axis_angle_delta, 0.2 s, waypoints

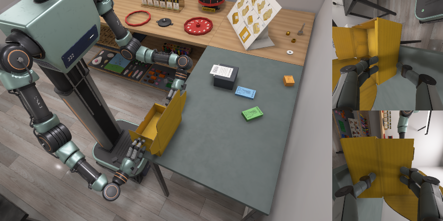R 443 -194 913, 6 100 -3, 0 3 100, 53, tips 0 -35 145, 12 35 146, -12 35 147. L 472 74 883, -4 -76 -65, 5 65 -76, 39, tips 0 28 145, 12 -28 147, -12 -28 147. Base. Camera 810 -500 1764, -33 49 -81, 90 41 -11

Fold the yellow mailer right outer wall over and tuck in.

right position: 0.1 0.0 -0.2; rotation: -1.00 0.10 0.01 1.0; gripper: 5.5; thumb: 0.0 -0.3 0.0; index: 0.0 0.0 0.0; middle: 0.0 0.0 0.0
left position: -0.2 0.1 -1.1; rotation: 0.94 0.33 0.07 1.5; gripper: 2.4; thumb: 0.0 0.0 0.0; index: 0.0 1.5 -0.3; middle: 0.0 1.1 -0.2
base: 0.0 0.0 0.0
